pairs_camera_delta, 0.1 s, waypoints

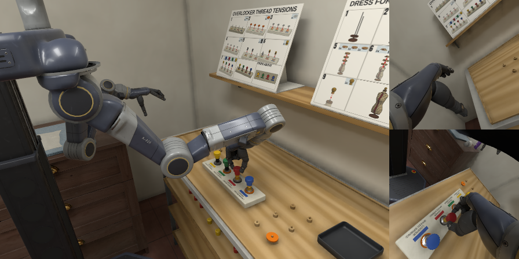R 150 135 898, 8 91 41, -70 -24 67, 12, tips 15 28 124, 16 65 125, 6 45 63, -10 43 56, -22 42 51. L -198 -115 1250, 52 67 53, -74 67 -11, 96, tips 15 12 123, 21 -106 124, 4 -106 125, -13 -107 122, -28 -104 102. Base. Camera 589, -8 -91 -41

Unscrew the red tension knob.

R: position x=+0 y=+2 z=-1 rotation rx=-1.6 ry=-17.4 rz=-7.7 grip=-12 thumb thumb_x=+2 thumb_y=+16 thumb_z=-5 index index_x=+2 index_y=-16 index_z=-5 middle middle_x=+0 middle_y=+0 middle_z=+0 ring ring_x=+0 ring_y=+0 ring_z=+0 little little_x=+0 little_y=+0 little_z=+0 | L: position x=+0 y=+0 z=+0 rotation rx=-0.1 ry=-0.3 rz=+0.4 | base forward=+0 left=+0 turn_left=+0.0
